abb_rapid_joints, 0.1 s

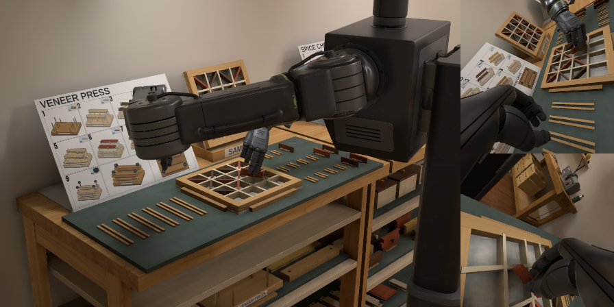R joints 70 56 -99 97 121 -49 -105, 444 -178 64, 23 16 -96, -48 88 3, 2, tips 12 31 105, 18 47 105, 3 46 104, -8 33 56, -18 33 51. L joints 77 48 -89 103 84 -47 -7, 519 108 164, 0 0 -100, -49 87 0, 13, tips 13 -27 105, 20 -52 106, 5 -52 105, -8 -34 56, -18 -33 50. Torso joints 830. Base. Camera -320 1216 705, 48 -80 -35, -86 -51 0
T_ROB_R: MoveAbsJ [69.9,56.5,-99.0,96.9,120.6,-49.1,-105.4], vmax, fine, tool0;
T_ROB_R: g_MoveTo 2.4;
T_ROB_R: Set_thumb [11.9,31.5,105.4];
T_ROB_R: Set_index [17.9,47.1,104.6];
T_ROB_R: Set_middle [3.1,45.9,103.9];
T_ROB_R: Set_ring [-8.5,33.3,55.7];
T_ROB_R: Set_little [-18.2,33.1,50.5];
T_ROB_L: MoveAbsJ [76.8,48.2,-88.7,102.9,83.6,-46.8,-7.1], vmax, fine, tool0;
T_ROB_L: g_MoveTo 12.6;
T_ROB_L: Set_thumb [12.8,-26.9,104.8];
T_ROB_L: Set_index [20.0,-52.3,105.7];
T_ROB_L: Set_middle [5.3,-52.1,105.3];
T_ROB_L: Set_ring [-8.3,-34.2,55.6];
T_ROB_L: Set_little [-18.1,-33.2,49.7];
Set_torso [830.1];
Set_base [0.0,0.0,0.0];

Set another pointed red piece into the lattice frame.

T_ROB_R: MoveAbsJ [69.9,56.0,-98.9,95.9,121.0,-50.5,-106.2], vmax, fine, tool0;
T_ROB_R: g_MoveTo 0.0;
T_ROB_R: Set_thumb [12.1,38.9,103.4];
T_ROB_R: Set_index [17.8,45.1,104.0];
T_ROB_R: Set_middle [3.5,43.1,102.5];
T_ROB_R: Set_ring [-8.5,33.3,55.6];
T_ROB_R: Set_little [-18.1,33.1,50.6];
T_ROB_L: g_MoveTo 12.8;
T_ROB_L: Set_thumb [13.0,-27.2,104.8];
T_ROB_L: Set_middle [5.3,-52.2,105.3];
T_ROB_L: Set_ring [-8.3,-34.3,55.2];
T_ROB_L: Set_little [-18.0,-33.2,49.6];
Set_base [0.0,-0.1,0.0];
